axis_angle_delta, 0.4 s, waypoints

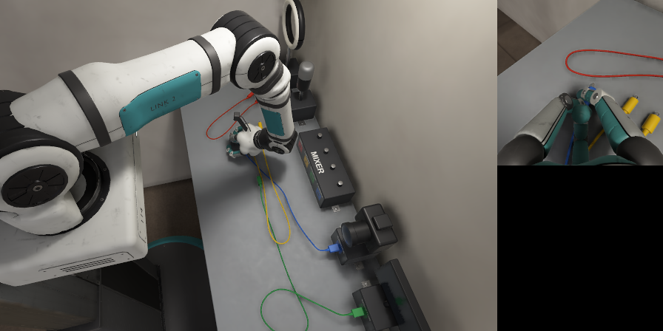R 381 358 21, -49 56 -67, 80 -1 -60, 35, tips 0 16 124, 4 -1 145, 24 30 148, 13 -17 91, -23 -7 147. Base. Camera 291 -268 936, 11 49 -87, 97 -23 0

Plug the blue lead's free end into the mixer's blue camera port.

position: 0.1 0.1 -0.1; rotation: -0.92 0.16 -0.36 0.2; gripper: 3.0; thumb: 0.0 0.3 -0.3; index: 0.4 -0.1 0.1; middle: -1.8 -0.2 0.2; ring: 0.0 0.0 0.2; little: 0.0 0.0 0.0
base: 0.0 0.0 0.0
